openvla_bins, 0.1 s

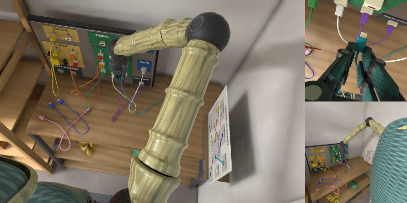R -168 -126 1191, -7 46 89, 99 15 0, 15. Camera 1954, 8 -52 -85

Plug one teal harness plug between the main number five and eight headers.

128 125 135 128 128 128 1
